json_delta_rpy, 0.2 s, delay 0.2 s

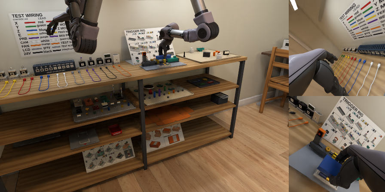R 311 -319 937, 0 0 -100, 96 -26 0, 40, tips 15 19 124, 23 75 125, 5 75 125, -12 43 56, -28 40 51. L 472 334 1141, 12 23 -97, -62 -74 -25, 96, tips 15 12 123, 26 -105 124, 5 -106 125, -16 -106 122, -40 -102 103. Base. Camera -772 636 1236, 75 -53 -39, -59 -80 -5

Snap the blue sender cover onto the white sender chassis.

{"right": {"position": {"x": -0.6, "y": -1.1, "z": -14.1}, "rotation": {"roll": 0.0, "pitch": 0.0, "yaw": -0.5}, "grip": 0.26}}
